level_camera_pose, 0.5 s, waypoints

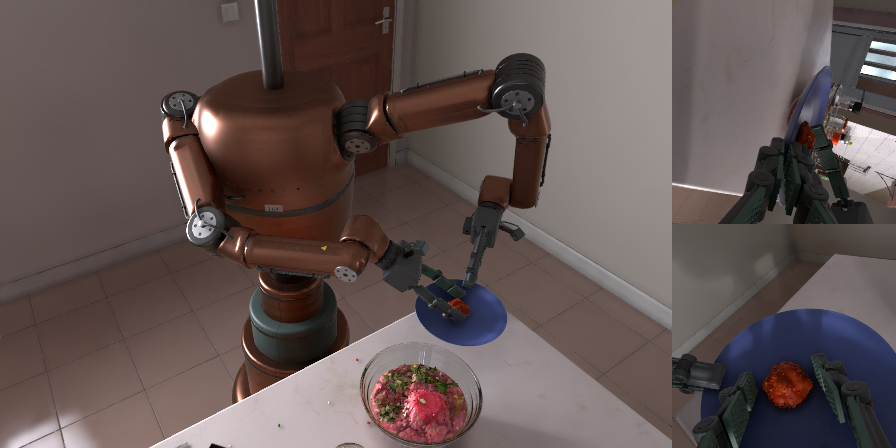R 252 831 848, 79 59 -15, -19 0 -98, 63. L 301 839 927, -37 40 -84, -17 -92 -37, 4. Camera 947, -1 59 81, 100 2 0
R563708462579559485481500402063 L575710482463540416483408463004

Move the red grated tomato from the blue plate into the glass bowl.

R563708462579559485481501402056 L575709482463539416484408464000
